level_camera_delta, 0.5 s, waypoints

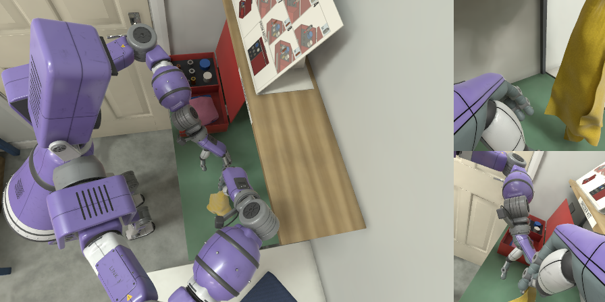R 69 776 187, -21 97 7, -10 -9 99, 0, tips 10 54 120, 20 40 121, 3 59 130, -13 47 121. L 55 955 293, 2 85 -52, -99 8 10, 52, tips 15 -13 124, 21 -80 125, 4 -80 125, -12 -81 122. Base. Camera 1113, 10 93 36, 99 -11 0

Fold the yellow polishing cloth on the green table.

R500500500500501500500t507506498i499497498m502485493r500500500 L490511488490497516501t500501500i499499500m500499500r500500500 B500500500
